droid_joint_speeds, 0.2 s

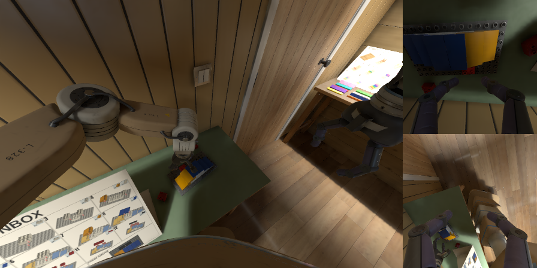R joints 152 48 -123 132 -77 39 -23, 278 -318 341, 0 0 -100, -99 -17 0, 67, tips 0 -42 146, 0 41 146. L joints 89 -7 -115 77 -73 -9 126, 409 89 70, 20 16 -97, -64 76 -1, 41, tips 0 29 146, 0 -29 146. Torso joints 557. Base. Head 0 48. Camera 97 -3 625, 67 0 -74, 0 -100 0

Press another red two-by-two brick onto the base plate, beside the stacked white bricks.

[0.01, 0.00, 0.00, 0.00, 0.00, 0.01, 0.00, 0.47, 0.000, 0.000, 0.000, 0.000, 0.000, 0.000, 0.74, 0.41, -0.08, 0.82, 0.12, 0.58, 0.30, 0.67, 0.000, 0.000, 0.000, 0.000, 0.000, 0.000, -0.003, 0.000, 0.000, 0.00, 0.00, 0.00]
